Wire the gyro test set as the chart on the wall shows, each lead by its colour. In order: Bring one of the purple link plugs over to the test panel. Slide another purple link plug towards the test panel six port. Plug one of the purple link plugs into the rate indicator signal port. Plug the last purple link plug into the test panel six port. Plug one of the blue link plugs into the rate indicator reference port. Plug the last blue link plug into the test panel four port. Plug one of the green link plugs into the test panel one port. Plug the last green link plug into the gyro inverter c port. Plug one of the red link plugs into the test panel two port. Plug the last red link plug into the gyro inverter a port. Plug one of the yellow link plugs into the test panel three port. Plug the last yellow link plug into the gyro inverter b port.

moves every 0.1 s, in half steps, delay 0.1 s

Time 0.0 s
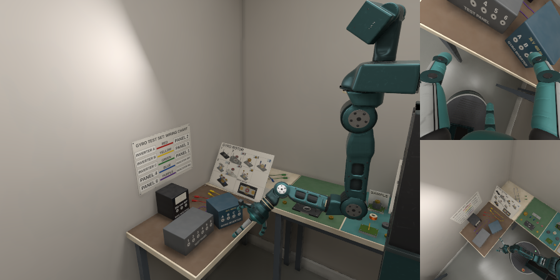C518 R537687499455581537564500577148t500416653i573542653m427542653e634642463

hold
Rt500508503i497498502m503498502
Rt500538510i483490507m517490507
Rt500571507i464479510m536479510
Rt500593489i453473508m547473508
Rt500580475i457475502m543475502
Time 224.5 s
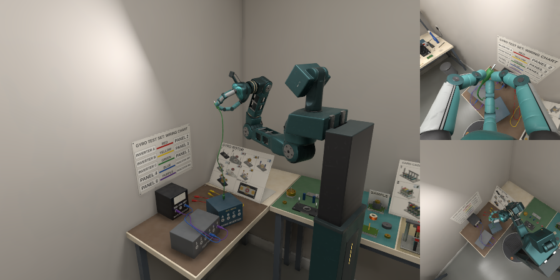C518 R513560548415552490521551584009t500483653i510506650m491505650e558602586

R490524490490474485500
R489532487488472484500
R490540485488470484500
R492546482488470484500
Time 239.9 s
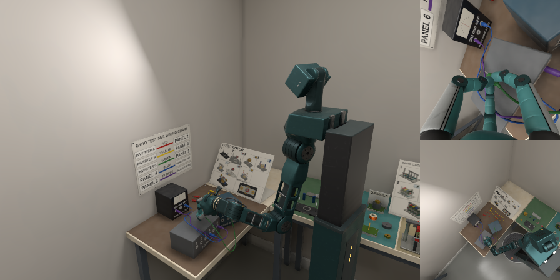C518 R485681518450568553547573451000t500500643i510506649m490506650e576685501

R514498462498498499500i466483470m534483469
R517498448498494499500i466483469m534483469
R519498437499492497500i466483469m534483468
R517500427497490496500i466483469m534483468
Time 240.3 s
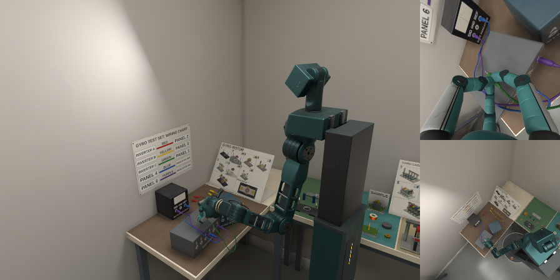C518 R488680508449569551549573452000t500500643i510506649m490506650e577685498

R515502419496486495500i466483469m534483468
R513506409496484495500i466483469m534483468
R510514407496484495500i466483469m534483468
R506528414496486495500i466483469m534483468
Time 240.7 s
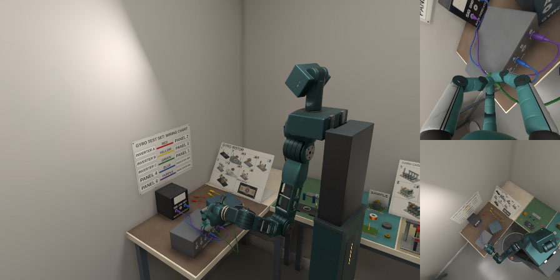C518 R491681491446571545555570455000t500500643i510506649m490506650e577684493

R501544439496490495500i466483469m534483468
R496558470497492496500i466483469m534483468
R493562496t500507495i466483469m534483468
R493556505i466484469m534483468
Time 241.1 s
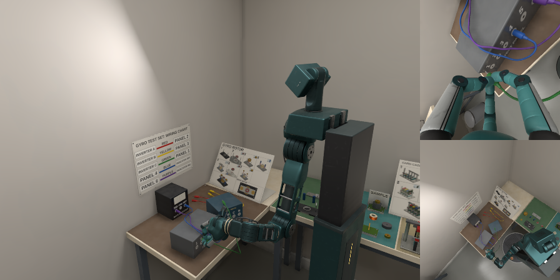C518 R491691480445573540560568458000t500500643i510506649m490506650e578684493

R493546505i466484469m535483468
R495536504i466484469m535484468
R496524503i465484469m535484468
Ri465484469m535484468
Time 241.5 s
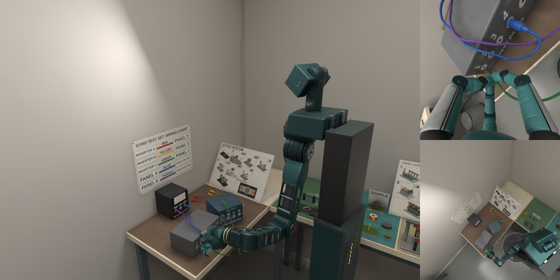C518 R489701481445574540560568458000t500500643i510506649m490506650e579685494

Ri465484468m535484467
Ri465484468m535484467
Rt500507496i465484468m535484467
Ri465484468m535484467
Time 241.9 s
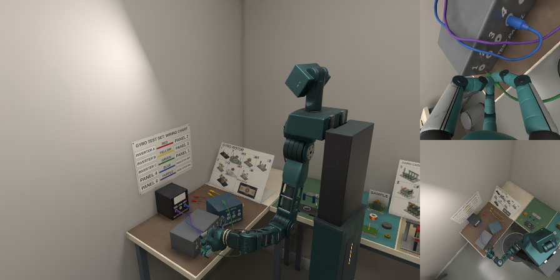C518 R489701481445574539560568458000t500500643i510506649m490506650e579685494

Ri465484468m535484467
Rt500506496i465484468m535484467
Ri465484468m535484467
R500500500499500502500i465484468m535484467
R499500502502500505500i465484468m535484467
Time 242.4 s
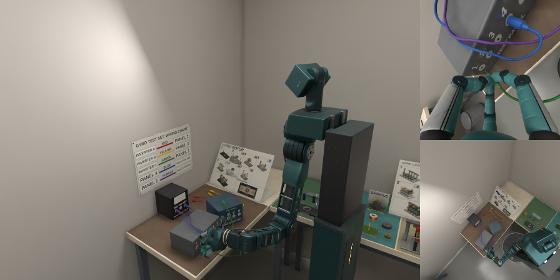C518 R489701481445573539560568458000t500500643i510506649m490506650e580685495

R496500503505502507500i465484467m535484466
R495502504505502507500i465484467m536484466
R495500504503502506500i465484467m536484466
R495500504i465484467m536484466
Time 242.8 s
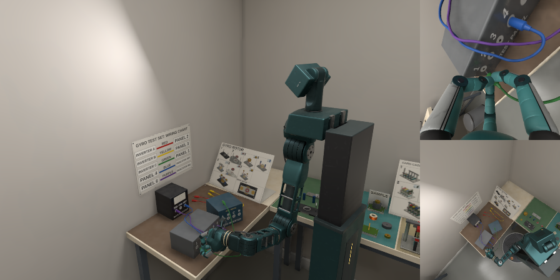C518 R488701482441569542556572459000t500500643i510506649m490506650e580685495

R495500504i465484467m536484466
R495500504t500505497i465484467m536484466
R494500503i464484467m536484466
R493500505i464484467m536484466
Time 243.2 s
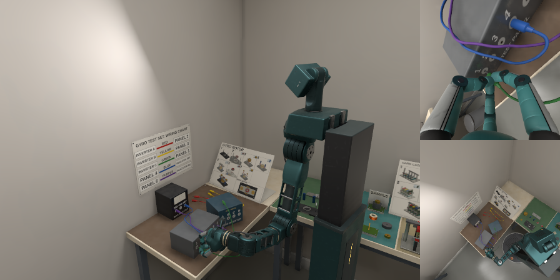C518 R487701483441569542556572459000t500500643i510506649m490506650e579685495

R493500505i464484467m536484466
Ri464484467m536484466
Ri464484467m536484466
Ri464484467m536484466
Ri464484467m536484466
R496500503i464484466m536484465
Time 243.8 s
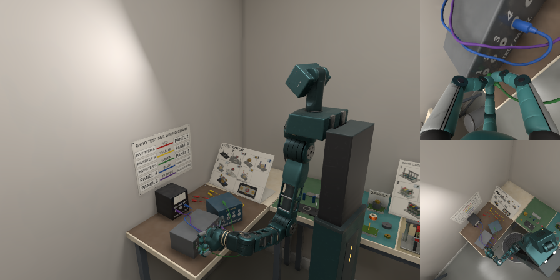C518 R486701483441569542556572459000t500500643i510506649m490506650e579685495

R493500505i464484466m536484465
R487500507503500499500t500504498i464484466m536484465
R484500507507500495500i464484466m536484465
R487500507514500492500i464484466m536484465
R485500506518500487500i464484466m536484465
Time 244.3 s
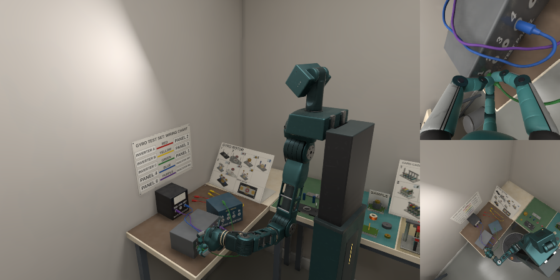C518 R485701484444569546559572463000t500500643i510506649m490506649e577684493

R484500505521500487500i464484466m537484465
R483500506524500486500i464484466m537484465
R485502506523500487500i463484466m537484465
R487500507519500490500i463484466m537484465
